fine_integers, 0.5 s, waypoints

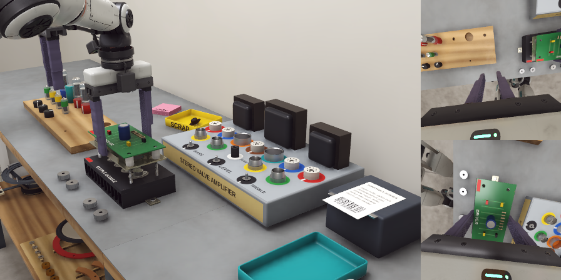R 434 120 913, 0 0 -100, 90 43 0, 92. L 275 337 1001, 0 0 -100, 43 -90 0, 34. Camera 467 -850 1288, 14 92 -36, 99 -16 -3
43359,11966,91291,16811,26532,-1,9169,27466,33687,100082,30627,6929,-15,3402

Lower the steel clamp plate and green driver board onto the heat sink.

43327,11938,88285,16803,26535,2,8168,27415,33673,100104,30625,6930,-6,3402
